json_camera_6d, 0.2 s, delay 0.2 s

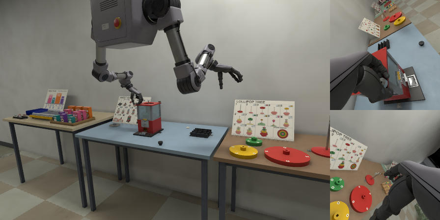R 389 -156 1172, 37 93 -2, 93 -36 10, 96, tips 15 -12 123, 26 105 124, 5 106 125, -16 106 122, -40 102 103. L -240 -58 1656, 1 98 18, -99 -2 15, 26, tips 15 -24 124, 22 -62 123, 5 -69 123, -12 -42 58, -27 -39 53. Base. Camera 524, -4 -98 -20
{"right": {"position": [0.389, -0.156, 1.172], "rotation": [-0.085, 0.051, 0.995, 0.926, -0.364, 0.098], "gripper": 0.096, "thumb": [0.015, -0.012, 0.123], "index": [0.026, 0.105, 0.124], "middle": [0.005, 0.106, 0.125], "ring": [-0.016, 0.106, 0.122], "little": [-0.040, 0.102, 0.103]}, "left": {"position": [-0.240, -0.058, 1.656], "rotation": [-0.152, 0.181, -0.972, -0.988, -0.015, 0.152], "gripper": 0.026, "thumb": [0.015, -0.024, 0.124], "index": [0.022, -0.062, 0.123], "middle": [0.005, -0.069, 0.123], "ring": [-0.012, -0.042, 0.058], "little": [-0.027, -0.039, 0.053]}, "base": [0.000, 0.000, 0.000]}

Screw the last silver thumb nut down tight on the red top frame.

{"right": {"position": [0.390, -0.158, 1.174], "rotation": [-0.084, 0.050, 0.995, 0.925, -0.368, 0.097], "gripper": 0.096, "thumb": [0.015, -0.012, 0.123], "index": [0.026, 0.105, 0.124], "middle": [0.005, 0.106, 0.125], "ring": [-0.016, 0.106, 0.122], "little": [-0.040, 0.102, 0.103]}, "left": {"position": [-0.235, -0.060, 1.664], "rotation": [0.705, 0.115, -0.699, -0.708, 0.152, -0.689], "gripper": 0.033, "thumb": [0.015, -0.023, 0.124], "index": [0.023, -0.070, 0.125], "middle": [0.005, -0.071, 0.125], "ring": [-0.012, -0.041, 0.065], "little": [-0.027, -0.038, 0.059]}, "base": [0.001, 0.000, -0.001]}
